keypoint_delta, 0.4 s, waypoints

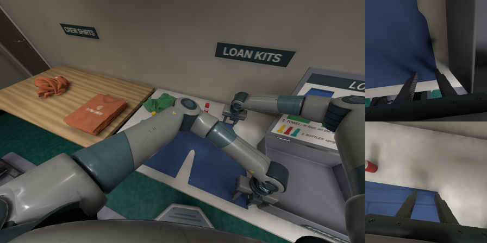R 317 645 545, 9 97 23, 93 0 -36, 52. L 264 647 97, -4 100 -9, 93 1 -37, 52. Base. Head 7 49. Camera 662, 0 75 66, 100 0 0

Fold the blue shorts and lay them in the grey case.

R499504500506501498495501502 L498503502496499500507500496 B500500500 E500500
